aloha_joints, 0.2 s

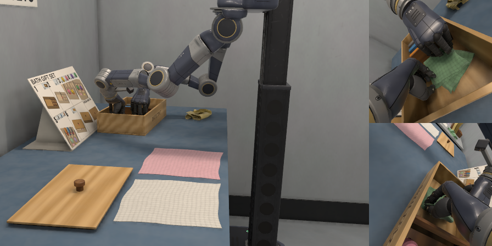R joints 35 23 -45 83 52 -89 -72, 440 -108 39, 0 0 -100, 8 100 0, 0, tips 15 37 124, 22 51 126, 6 52 126, -13 47 122, -28 49 109. L joints -4 51 -38 39 66 -71 -80, 545 -55 36, 4 -2 -100, 14 99 -2, 16, tips 11 -30 121, 25 -61 128, 2 -61 127, -12 -59 122, -28 -63 110. Torso joints 636. Base. Camera 101 1585 475, 9 -96 -26, -100 -9 2
[-0.074, 0.893, -0.671, 0.676, 1.153, -1.246, -1.394, 0.17, 0.011, -0.030, 0.121, 0.025, -0.061, 0.128, 0.002, -0.061, 0.127, -0.012, -0.059, 0.122, -0.028, -0.063, 0.110, 0.608, 0.409, -0.789, 1.454, 0.909, -1.551, -1.256, 0.00, 0.015, 0.037, 0.124, 0.022, 0.051, 0.126, 0.006, 0.052, 0.126, -0.013, 0.047, 0.122, -0.028, 0.049, 0.109, 0.636, 0.000, 0.000, 0.000]

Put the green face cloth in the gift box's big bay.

[-0.056, 0.880, -0.643, 0.667, 1.192, -1.251, -1.460, 0.29, 0.012, -0.025, 0.122, 0.025, -0.069, 0.127, 0.003, -0.067, 0.126, -0.012, -0.067, 0.122, -0.027, -0.069, 0.109, 0.608, 0.409, -0.789, 1.454, 0.909, -1.551, -1.255, 0.00, 0.020, 0.071, 0.107, 0.018, 0.031, 0.116, 0.005, 0.041, 0.120, -0.013, 0.047, 0.122, -0.028, 0.049, 0.109, 0.636, 0.000, 0.000, 0.000]
